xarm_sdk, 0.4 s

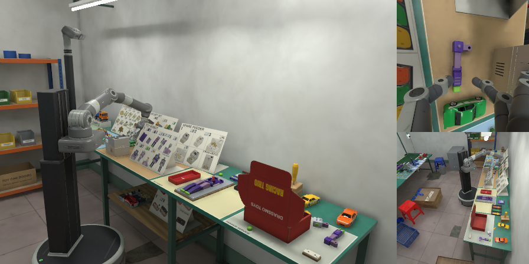R 292 583 864, -14 -33 -93, -74 -59 32, 41, tips 0 -33 176, 30 123 159, 0 31 178, -30 123 158. Base. Camera 864 -1784 1558, -4 97 -24, 100 4 3
arm.set_servo_cartesian([291.8, 582.8, 864.4, 161.1, -9.7, -48.2])
arm.set_gripper_position(229)
arm.move_thumb(0.0, -33.2, 175.9)
arm.move_index(30.3, 122.7, 158.8)
arm.move_middle(0.0, 31.1, 178.2)
arm.move_ring(-30.3, 123.2, 158.4)
base.move(0.0, 0.0, 0.0)

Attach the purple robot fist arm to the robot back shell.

arm.set_servo_cartesian([294.0, 584.3, 857.1, 161.2, -9.6, -48.2])
arm.set_gripper_position(230)
arm.move_thumb(0.0, -33.3, 175.8)
arm.move_index(30.3, 124.6, 157.2)
arm.move_middle(0.0, 31.2, 178.1)
arm.move_ring(-30.3, 124.7, 157.1)
